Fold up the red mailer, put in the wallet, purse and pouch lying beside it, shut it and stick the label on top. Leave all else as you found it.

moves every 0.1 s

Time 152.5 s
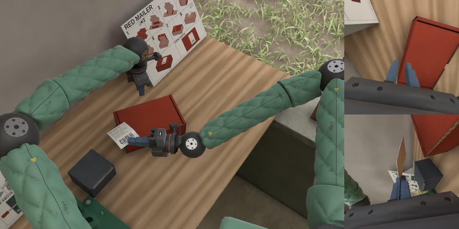C555 R461753401402511515511599498000e628703425 L466759458500600500538500407020e405673349

R530499553500517498500e528492491
R529503550500516498500e524496492
R526511544500512498500e520506493
R521520536500508499500e515517496
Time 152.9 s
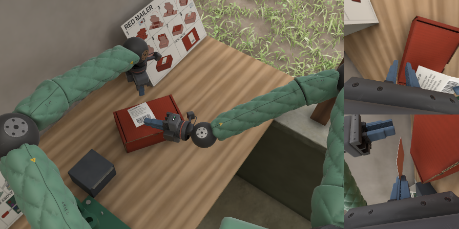C555 R473755422407513535513599495000e639700421 L466758457500600500538500407020e404673349

R512515520500505500500
R504505506
hold
hold
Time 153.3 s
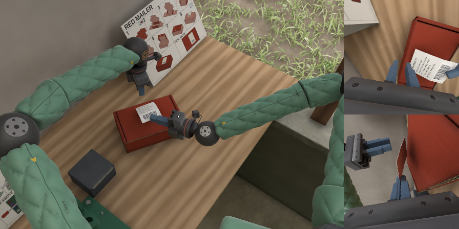C555 R477760428409513539512599495000e642703420 L466759458500600500538500407020e404673349

hold
hold
hold
hold
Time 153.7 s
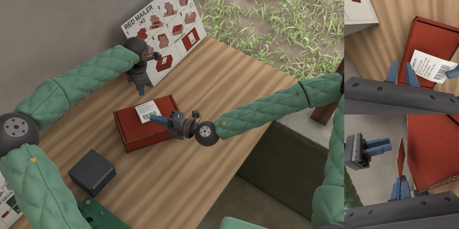C555 R477760428409513539512599495000e642703420 L466758458500600500538500407020e405673349

hold
R500506498 L504501487
R501515498 L509504475
R502520498 L510508470
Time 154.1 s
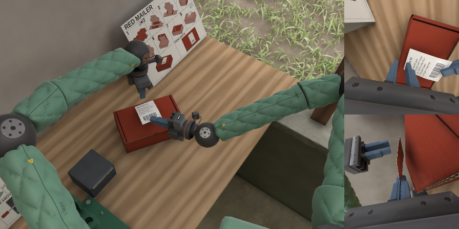C555 R477763428409513539512599495000e642706421 L467760453500600500538500407020e403672347

R502518498 L510513473
R501511498 L507520483
L503525492
L500522497
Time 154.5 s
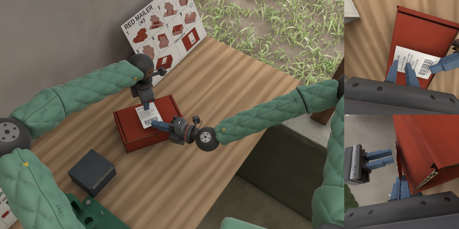C555 R478768427409513539512599495000e642711421 L470768446500600500538500407020e400674346

L499513498e504511508
L499507498
R500498498500500500513 L500506498
R500497498e496499501 L500506498
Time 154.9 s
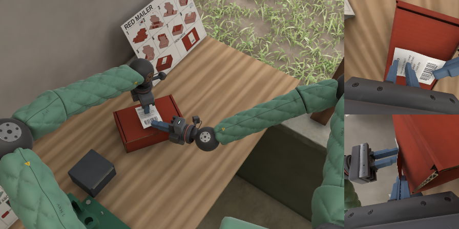C555 R477768428409513539512599494000e642711421 L470772446500600500538500407020e400675347

R500495498
R500494499
R501494498
R508496496
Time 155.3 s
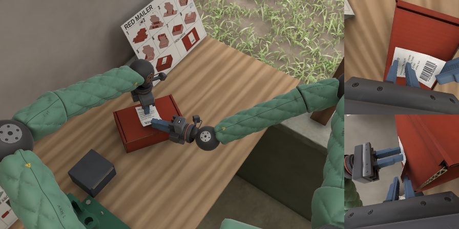C555 R478767427409513539512599495013e642709421 L470772446500600501538501408020e400676347

R514497493
R519497491
R520495490 L500503499
R525488488e525496488 L499497499
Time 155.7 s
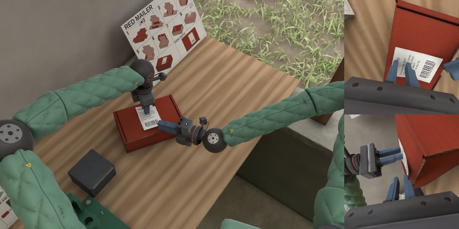C555 R485766424409513539512599494013e650710417 L470772446500600501538501408019e400676347

R530479486500500499540e533490483 L501490496
R533474485500499500540e537488479 L507488481
R535473483500499500540 L513491467
R535473482501500500540 L510499472
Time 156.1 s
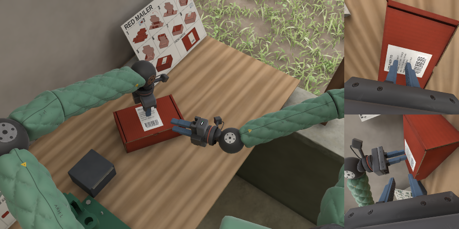C555 R498757419409514539513599494045e665704408 L473769439500600500538500407020e398672344

R532475484501500500535 L504507487
R520485491500500500500 L499510498
R507494498 L499510501
L499506500
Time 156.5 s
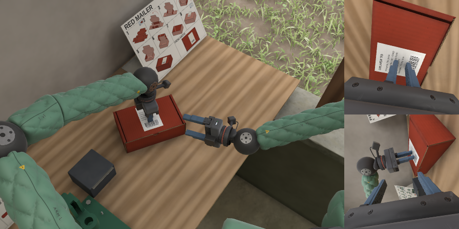C555 R507751415409514539513599495080e676703400 L474772436500600500538500408019e398673344

L499502499
L499496499
L501489496
L507488481
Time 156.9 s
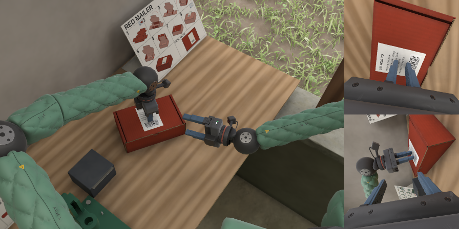C555 R507751415409514539513599495080e676703400 L474771436500600500538500407020e398673344

L512492467e497491493
L510499472
L505504488
L501510498
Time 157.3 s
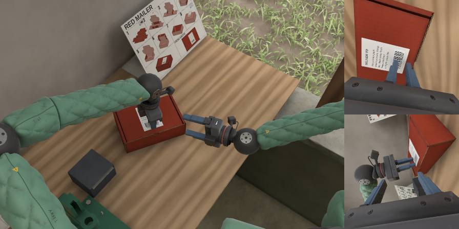C555 R507750414409514539513599495080e676703400 L478770427500600501538501407020e396669341

L499511500
L499506499
hold
hold
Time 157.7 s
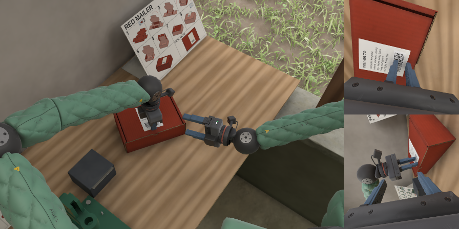C555 R507751415409514539513599495080e676703400 L477773427500600501538501407020e396670341

hold
L498480501499500500540
L497459505499500500540
L492452518500500500540e507488500
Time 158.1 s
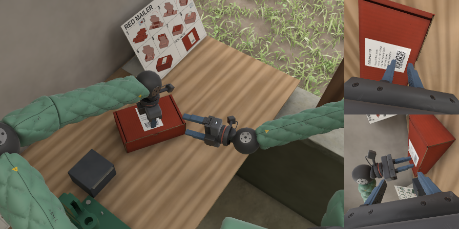C555 R507751415409514539513599495080e676703400 L477765429500600500538500407041e396668340

L486461530500500500539e511495507
L481471542e514505515
L480479546e516512520
L479483548e519514523
